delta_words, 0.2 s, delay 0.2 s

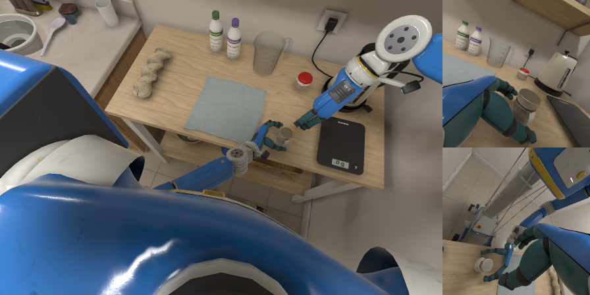R 250 457 271, 2 97 25, -77 17 -61, 69, tips 15 5 124, 21 88 125, 4 89 125. L 227 673 304, 90 42 7, 6 3 -100, 83, tips 15 2 125, 21 -96 125, 4 -96 125. Base. Camera 708, 0 93 36, 100 0 0

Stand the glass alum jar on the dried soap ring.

R open 1t500499500 L left 33 up 12 near 2 tipleft 1 open 1t500500500i500499500m500500500 B500500500
